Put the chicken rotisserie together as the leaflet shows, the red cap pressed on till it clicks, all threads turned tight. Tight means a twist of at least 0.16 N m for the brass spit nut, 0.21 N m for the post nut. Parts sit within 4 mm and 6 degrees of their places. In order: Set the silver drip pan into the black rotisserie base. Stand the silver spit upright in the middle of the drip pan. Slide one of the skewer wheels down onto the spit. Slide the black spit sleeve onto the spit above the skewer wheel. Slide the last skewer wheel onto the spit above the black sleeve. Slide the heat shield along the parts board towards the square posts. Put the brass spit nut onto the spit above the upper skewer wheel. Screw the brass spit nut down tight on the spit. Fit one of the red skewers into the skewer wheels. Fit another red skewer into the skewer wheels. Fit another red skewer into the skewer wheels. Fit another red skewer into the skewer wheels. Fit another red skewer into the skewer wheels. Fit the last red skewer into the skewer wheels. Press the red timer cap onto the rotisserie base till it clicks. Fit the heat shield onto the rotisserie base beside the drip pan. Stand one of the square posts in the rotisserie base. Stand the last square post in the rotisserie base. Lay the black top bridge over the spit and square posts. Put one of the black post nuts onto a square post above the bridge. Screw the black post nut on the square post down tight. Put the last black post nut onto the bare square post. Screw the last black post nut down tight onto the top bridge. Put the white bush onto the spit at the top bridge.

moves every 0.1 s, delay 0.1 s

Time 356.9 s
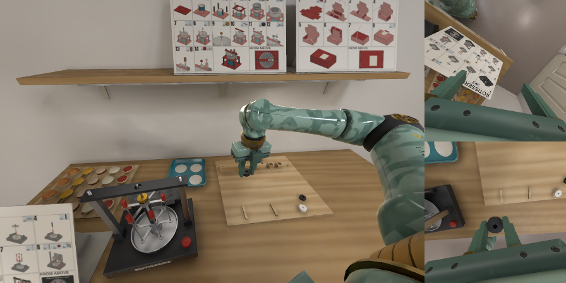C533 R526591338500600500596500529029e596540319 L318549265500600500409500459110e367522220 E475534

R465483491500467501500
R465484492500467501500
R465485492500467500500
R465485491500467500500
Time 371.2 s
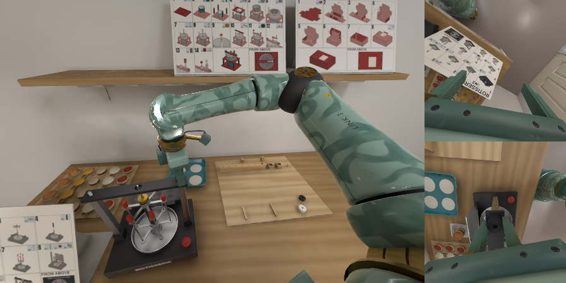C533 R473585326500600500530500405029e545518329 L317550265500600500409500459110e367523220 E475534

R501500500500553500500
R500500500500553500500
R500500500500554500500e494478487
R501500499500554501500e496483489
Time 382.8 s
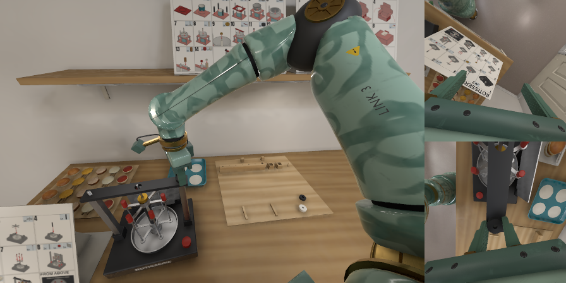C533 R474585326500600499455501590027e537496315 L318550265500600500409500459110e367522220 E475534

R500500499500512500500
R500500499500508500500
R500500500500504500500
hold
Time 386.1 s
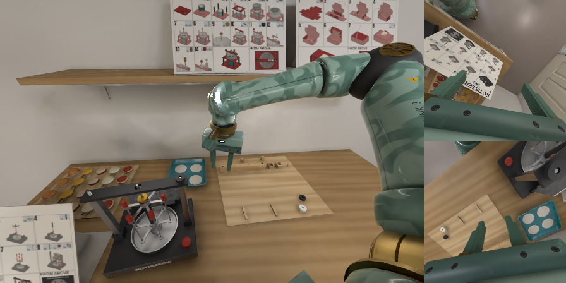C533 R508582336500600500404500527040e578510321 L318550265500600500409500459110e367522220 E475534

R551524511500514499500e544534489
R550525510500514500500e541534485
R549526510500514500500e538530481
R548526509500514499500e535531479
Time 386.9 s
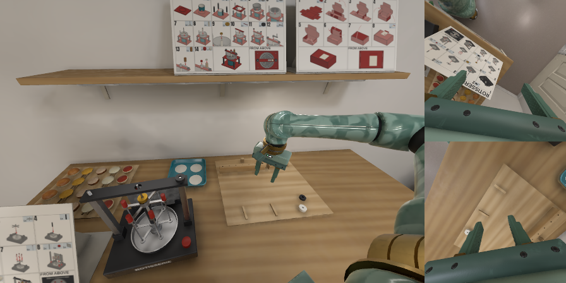C533 R550603344500600500421500562050e611536306 L318550265500600500409500459110e367522220 E475534

R546529509501513500500
R546530509501513500500
R546530509500514499500
R545530510500513499500
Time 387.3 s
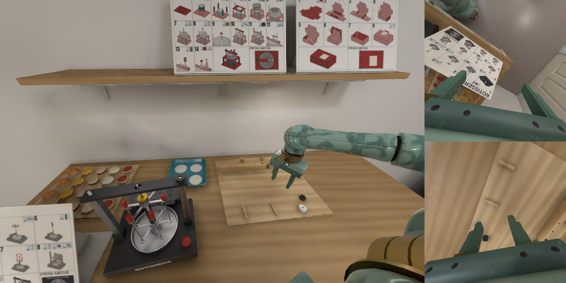C533 R570616348499600500435500576050e618543296 L318550265500600500409500459110e367522220 E475534

R544530511500513500500
R544531510501513500500
R544531511501513499500
R543531512501512499500
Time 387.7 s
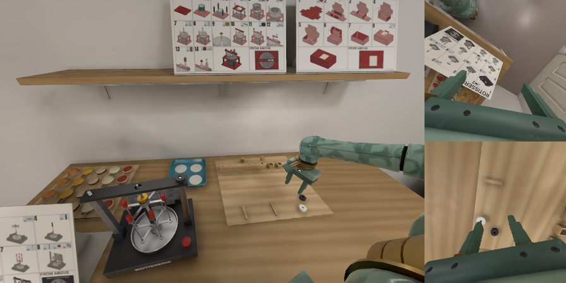C533 R590629353500600499451500587050e620546293 L318550265500600500409500459110e367522220 E475534

R539529512500509500500
R533526512501505500500e490505513
R525520510501502500500e491508512
R516513507e494507507
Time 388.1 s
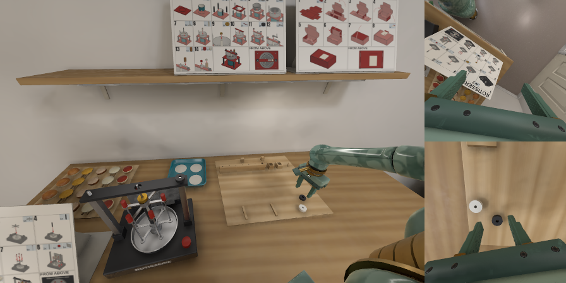C533 R607642357500600499463500593050e617547298 L318549265500600500409500459110e367522220 E475534

R507506504
hold
hold
hold
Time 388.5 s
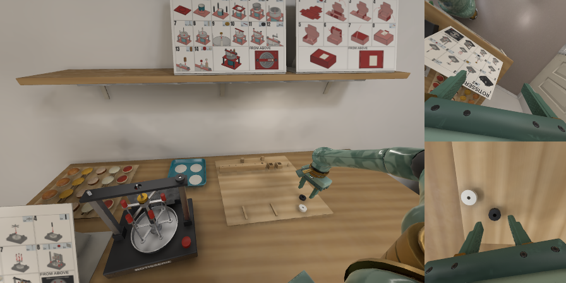C533 R611646359500600500464500593050e616549300 L318549265500600500409500459110e367522220 E475534

hold
hold
R500508499
R500517499500501500500
R500521499
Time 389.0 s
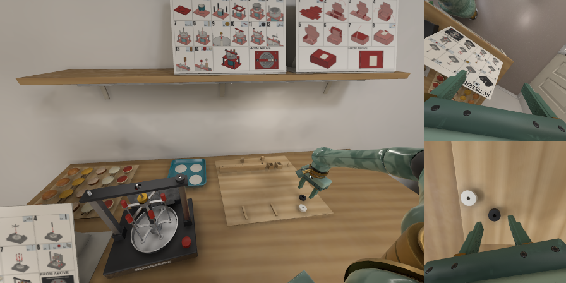C533 R611647359500600500464500593050e615549301 L318549265500600500409500459110e367522220 E475534

R501520499
R500517499
R500514500
R500508500
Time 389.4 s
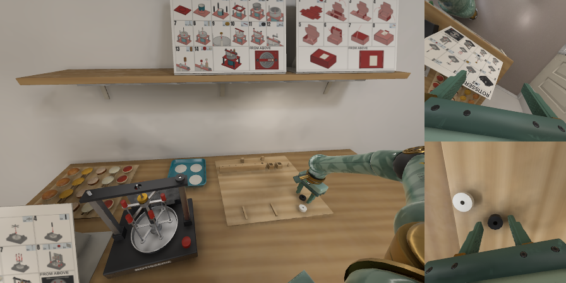C533 R611656359500600500465500593050e612553304 L318549265500600500409500459110e367522220 E475534

hold
hold
R501499500500500500460
R501499500500500500460
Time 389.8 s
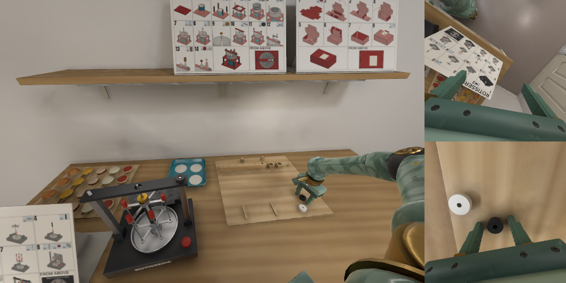C533 R611658359500600500465500593050e611554305 L318549265500600500409500459110e367522220 E475534

R500500500500500500460
R500500499500500500490
R500500499500500500490
R500500500500500500490
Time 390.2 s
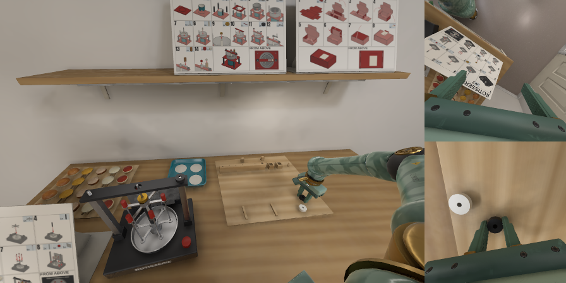C533 R611658359500600500464500593028e611554305 L318549265500600500409500459110e367522220 E475534

hold
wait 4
R499489499
R496479499500499500500
R488475497500491500500
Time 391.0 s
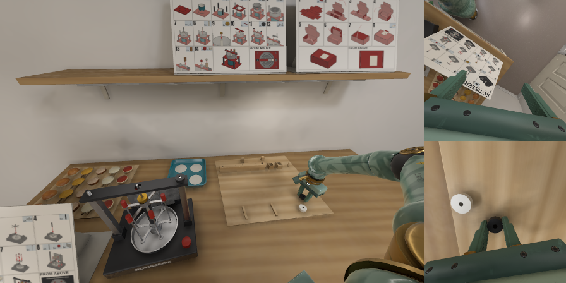C533 R611655359500600500464500593028e612553304 L318549265500600500409500459110e367522220 E475534

R479476495500482500500
R477479495500474500500
R480482495500469500500
R482484495499466500500
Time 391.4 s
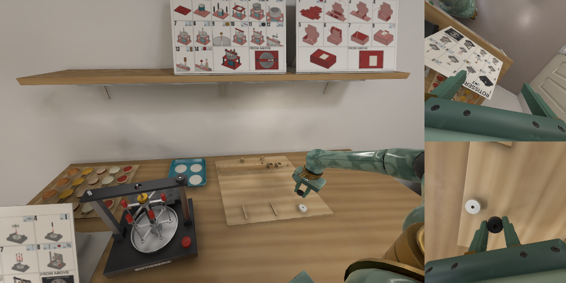C533 R603645357500600500438500579028e616549299 L318549265500600500409500459110e367522220 E475534

R483485496499466500500
R483485496500466500500
R482485495500466500500
R482485495500466500500
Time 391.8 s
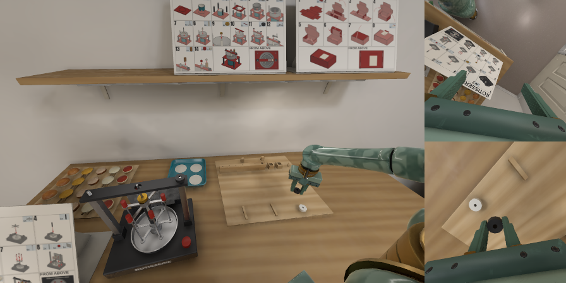C533 R595638355500600501408500538028e618547297 L318549265500600500409500459110e367522220 E475534

R482485495500466500500
R482485495499466500500
R482485495499467500500
R482485495500467500500
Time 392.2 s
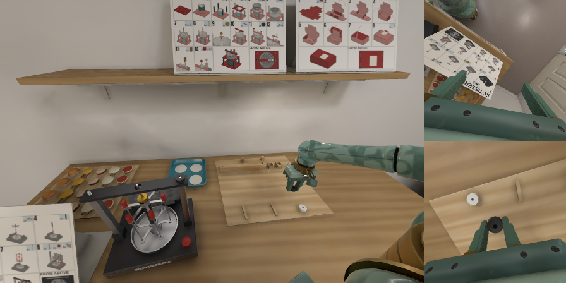C533 R587632353500600500401500488028e619546295 L318549265500600500409500459110e367522220 E475534

R482485495500466501500
R483485495500466500500
R483485494500466500500
R482485494499466500500
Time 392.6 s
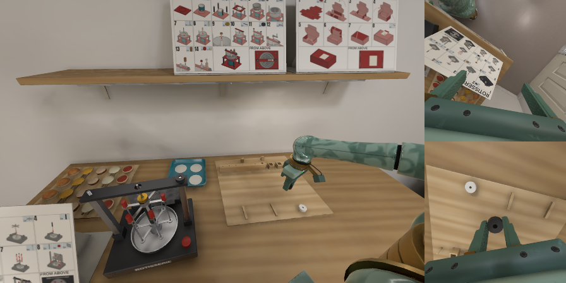C533 R580625351500600501419501441028e619546295 L318549265500600500409500459110e367522220 E475534

R482485494499466500500
R482485495500466500500
R482486495500467500500
R482485495500467500500
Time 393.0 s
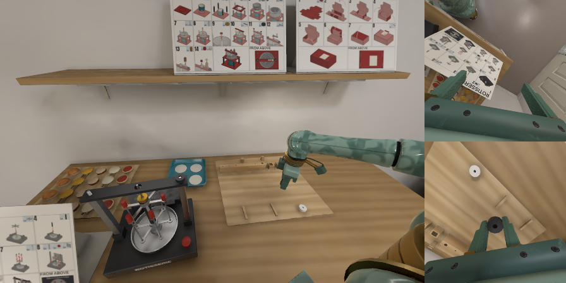C533 R572619349500600501459500409028e619545296 L318549265500600500409500459110e367522220 E475534

R482485494500466500500e498496505
R482485494500466500500e497495506
R483486494500466500500e497496507
R482486494500466500500e496497507
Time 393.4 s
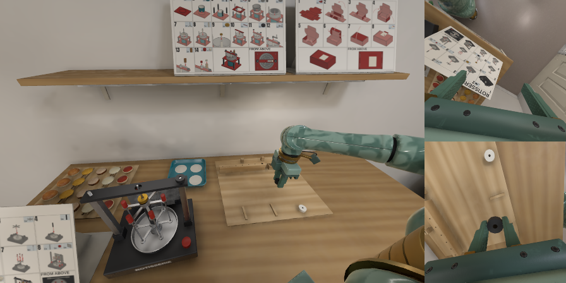C533 R564613347500600501508501400028e617545298 L317550265500600500409500459110e367522220 E475534

R482485495500467500500e496496509
R482485495499467500500
R483485494499466500500
R483485494500466500500
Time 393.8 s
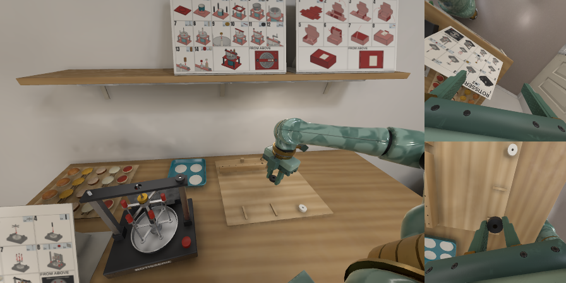C533 R556606345500600500556500417028e615542301 L318550265500600500409500459110e367522220 E475534

R482486494500466500500
R482486494500466500500
R482486495500466500500
R483485495500466501500
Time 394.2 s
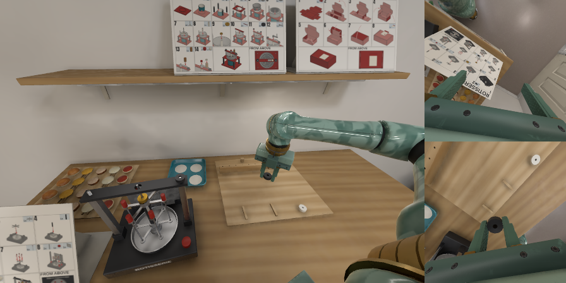C533 R549600342500600500589500455028e612541305 L318550265500600500409500459110e367522220 E475534

R482485494500466501500
R482485494500466500500
R483485495500467500500
R482485495500467500500e488492510
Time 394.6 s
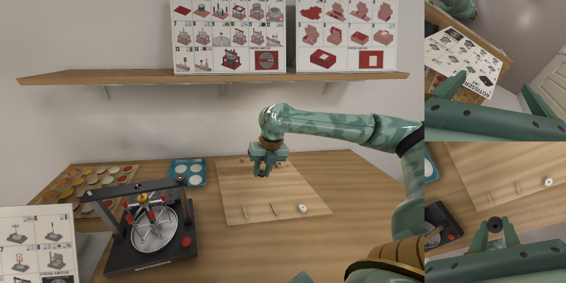C533 R541594340500600500600500505028e608540309 L318550265500600500409500459110e367522220 E475534

R482486495500466500500e488490510
R482486495500466500500e487494511
R483486495500466500500e487495510
R483486495500466500500e487496510
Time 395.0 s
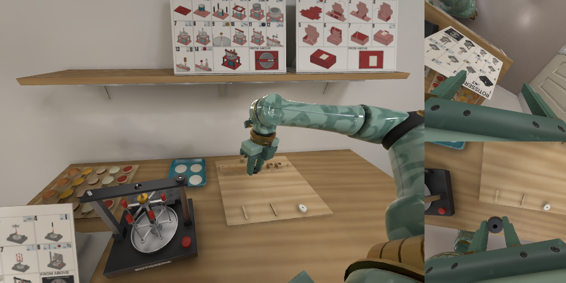C533 R533588338500600500585500553028e603536314 L318550265500600500409500459110e367522220 E475534

R482485495500466500500e486494510
R482485495499467500500e486494510
R482485496500467500500e485496510
R482486495500466500500
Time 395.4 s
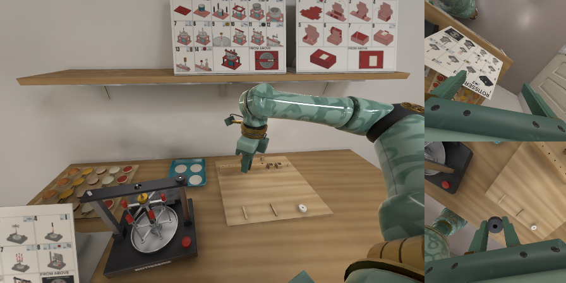C533 R525582336500600500549500587028e597534318 L318550265500600500409500459110e367522220 E475534

R482486495500466500500
R482486496500466500500
R482486496500466500500
R480485496500468500500
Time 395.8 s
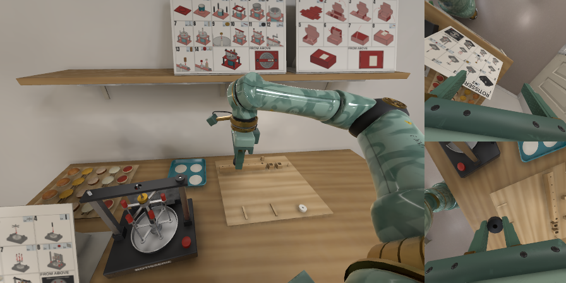C533 R518576334500600500499500600028e589533323 L318550265500600500409500459110e367522220 E475534

R479484496500471500500
R480485497500481500500
R484488498500492501500
R491493498
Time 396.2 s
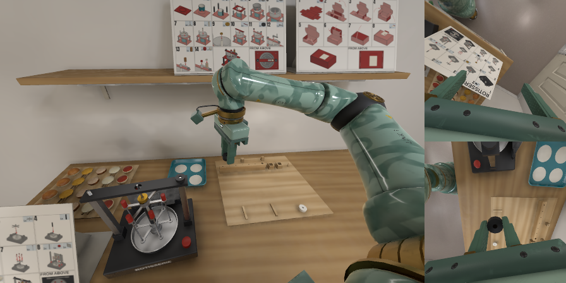C533 R509569333500600500465500594028e580531327 L318550265500600500409500459110e368522220 E475534

hold
hold
hold
B500501500
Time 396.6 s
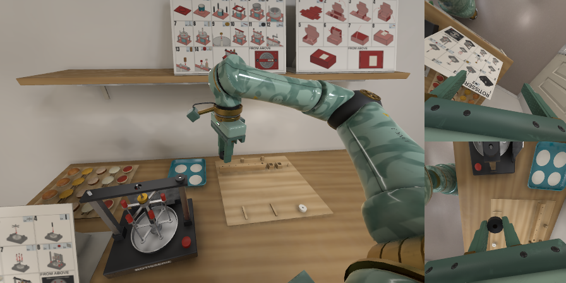C533 R507568333500600500464500593028e578530327 L318550265500600500409500459110e367522220 E475534

B503509500
B508522500
R497499499500500499500 B513536500
B516544501
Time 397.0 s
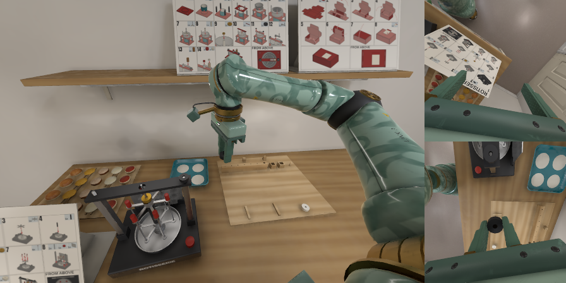C533 R507568333499600500464500593028e578530327 L317548265499600500409499459110e367522220 E475534

B516544501
R500500500 B513537501
B508523500
hold
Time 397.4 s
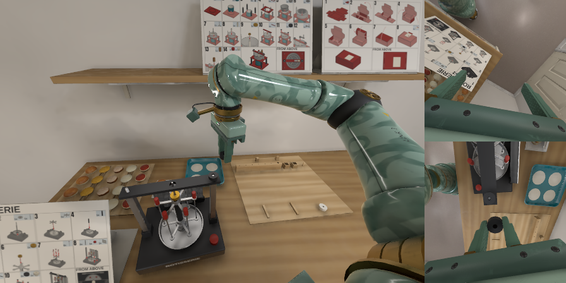C533 R508568333501600500464500593028e581529328 L318551265500600500409500459110e371522220 E475534

hold
hold
hold
hold
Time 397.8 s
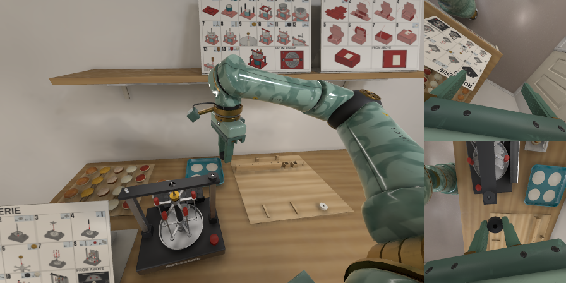C533 R507568333500600500464500593028e577529327 L317549265499600500409500459110e366522220 E475534

hold
hold
hold
R492494497
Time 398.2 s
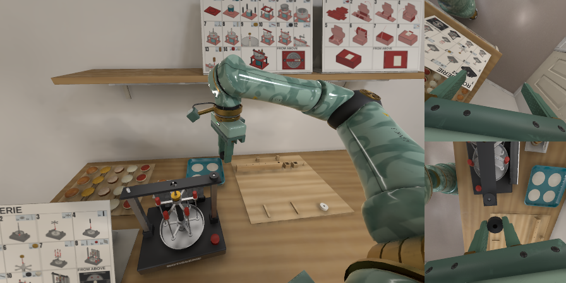C533 R508568333500600500464500593028e578529327 L318550265500600500409500459110e367522220 E475534

R479488494500501500500
R466486491500502500500
R457488488500503500500
R452492487500504501500
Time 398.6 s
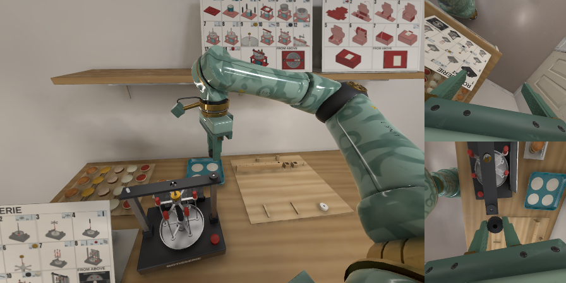C533 R497564330501600500466501594028e570526329 L318550265500600500409500459110e368522220 E475534

R450496486500504501500
R449500486501504501500
R449504486501504501500
R450507486500504501500
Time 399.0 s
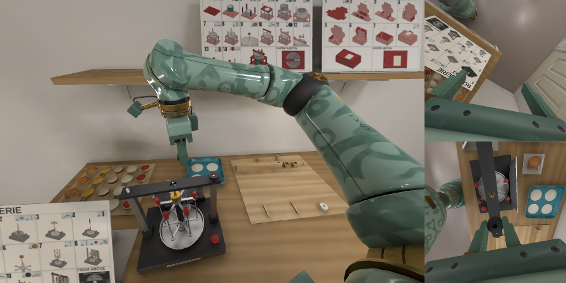C533 R475563324501600500472500596028e549521330 L318550265500600500409500459110e367522220 E475534

R450509487500504501500
R451511487500504501500
R452514487500503501500
R457516489501503501500
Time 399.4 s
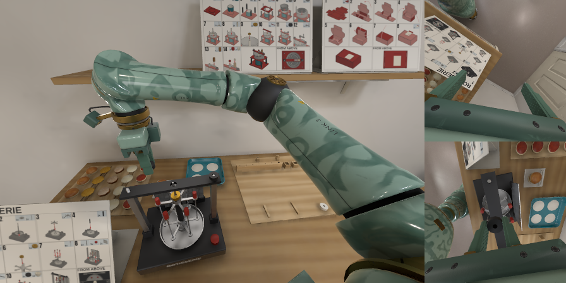C533 R454567319501600500477501597028e528523326 L318550265500600500409500459110e367522220 E475534

R463516491501503502500
R473513494500502502500
R483509496500501501500
R492504499
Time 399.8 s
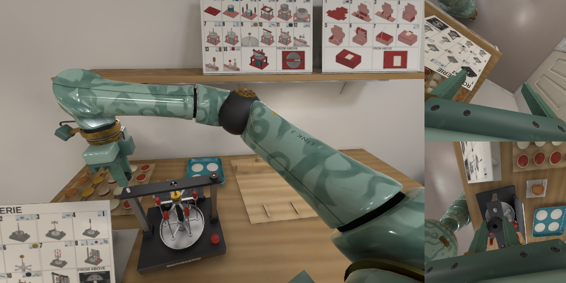C533 R440573316500600500481500598028e513527321 L318550265500600500409500459110e368522220 E475534

hold
hold
R501500500
R501501499e501497500
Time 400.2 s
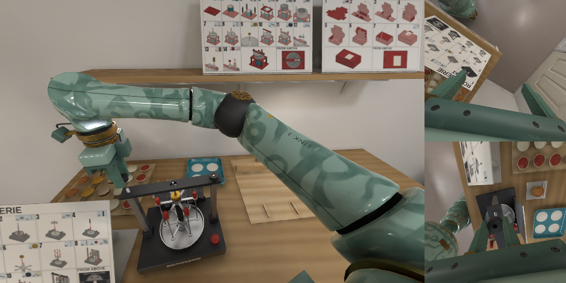C533 R438574316499600500481500598028e511528320 L318550265500600500409500459110e367522220 E475534

R500507500
R500513500
R501516500
R501515501
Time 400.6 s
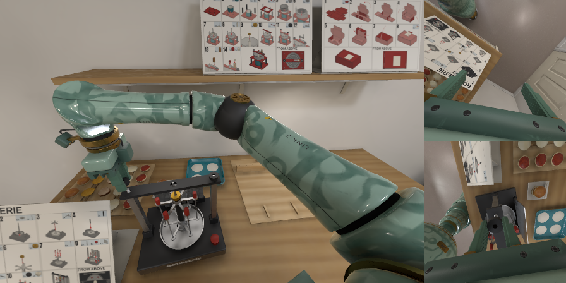C533 R438578316500600500481500598028e511530320 L318550265500600500409500459110e367522220 E475534

R501513500
R500510500
R500506500
hold
